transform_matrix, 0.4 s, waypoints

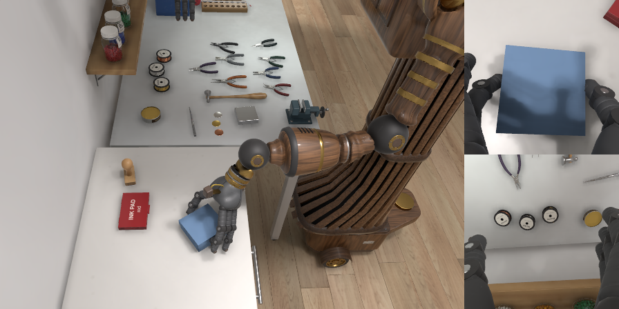R 700 -236 1114, 0 0 -100, 0 100 0, 126, tips 0 -75 145, 23 74 147, 0 74 147, -23 74 147. L 649 487 898, 52 36 -77, 54 -84 -3, 88, tips 0 57 145, 23 -78 145, 0 -49 147, -23 -78 145. Camera 667 1010 1782, -9 -65 -75, -100 6 7
right matrix: -1.000 -0.001 0.000 0.700 -0.001 1.000 0.001 -0.236 0.000 0.001 -1.000 1.114; gripper: 0.126; thumb: 0.000 -0.075 0.145; index: 0.023 0.074 0.147; middle: 0.000 0.074 0.147; ring: -0.023 0.074 0.147
left matrix: 0.659 0.545 0.519 0.649 0.406 -0.838 0.365 0.487 0.633 -0.030 -0.773 0.898; gripper: 0.088; thumb: 0.000 0.057 0.145; index: 0.023 -0.078 0.145; middle: 0.000 -0.049 0.147; ring: -0.023 -0.078 0.145

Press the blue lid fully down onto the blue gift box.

right matrix: -1.000 0.000 0.000 0.699 0.000 1.000 0.000 -0.235 0.000 0.000 -1.000 1.115
left matrix: 0.661 0.543 0.518 0.645 0.405 -0.839 0.364 0.487 0.632 -0.031 -0.774 0.902; gripper: 0.093; thumb: 0.000 0.059 0.145; middle: 0.000 -0.051 0.147; ring: -0.023 -0.077 0.145
